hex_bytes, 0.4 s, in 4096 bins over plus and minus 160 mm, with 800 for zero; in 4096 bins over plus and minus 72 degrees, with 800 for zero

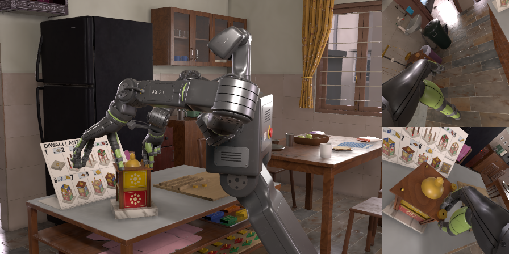R -164 365 1717, 0 100 0, -32 0 95, 27, tips 12 25 124, 24 65 125, 6 69 125, -10 43 57, -22 42 52. L -239 248 1152, 0 100 0, 95 1 -31, 96, tips 15 12 123, 21 -106 124, 4 -106 125, -13 -107 122, -28 -104 102. Base. Camera 574, 0 12 99, 100 -1 0

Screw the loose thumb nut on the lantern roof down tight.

80F7F980A8048097F6ADC80F8077FF8008048008017EC7FF8017EA83E8037F38347F47F8806800800800000800800800800800800800800800800800800800800800800800800
